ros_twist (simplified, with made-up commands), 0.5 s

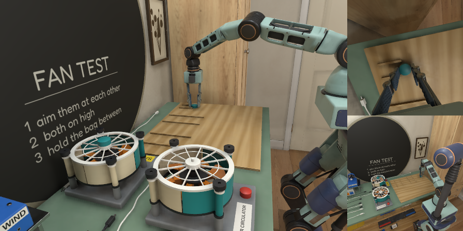R 667 -216 39, 0 0 -100, -100 -6 0, 37. Base. Camera 324 972 442, 35 -87 -36, -94 -35 -6

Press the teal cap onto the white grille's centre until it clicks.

twist: {linear: {x: -0.038, y: 0.132, z: 0.082}, angular: {x: 0.00, y: -0.01, z: 0.05}}
gripper: {position: 0.000}
cmd_vel: {linear: {x: 0.000, y: 0.000}, angular: {z: 0.000}}
